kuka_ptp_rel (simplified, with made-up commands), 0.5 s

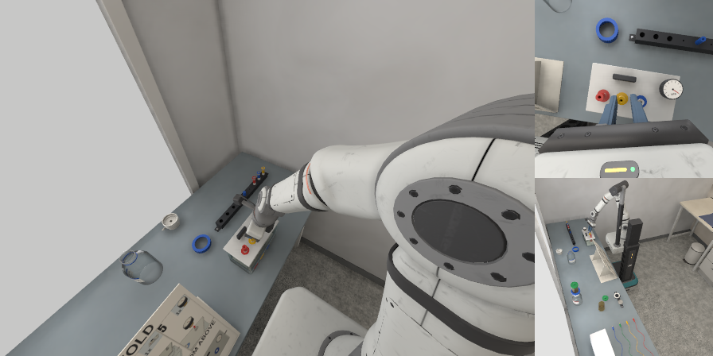R joints -63 14 133 34 23 -72, 213 399 176, -8 32 -94, 97 25 1, 23. Torso joints 523. Base. Head 33 46. Camera -9 193 755, 59 37 -72, 54 -84 0

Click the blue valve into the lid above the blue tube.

PTP_REL {A1 3.32, A2 11.24, A3 -16.78, A4 -6.53, A5 4.41, A6 8.53}
GRIP(26.9)
